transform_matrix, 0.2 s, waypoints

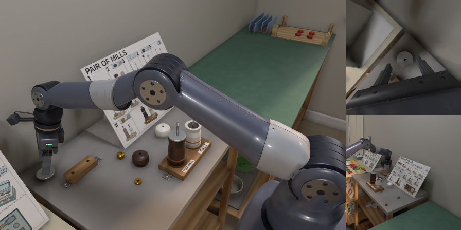R 736 207 56, 14 26 -95, 87 -50 -1, 68. Base. Camera 95 489 648, 45 -68 -58, -83 -55 1
matrix: 0.478 0.867 0.139 0.736 0.826 -0.498 0.265 0.207 0.299 -0.011 -0.954 0.056; gripper: 0.068
base: 0.000 0.000 0.000

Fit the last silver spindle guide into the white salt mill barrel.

matrix: 0.475 0.868 0.145 0.741 0.825 -0.496 0.271 0.210 0.307 -0.009 -0.952 0.048
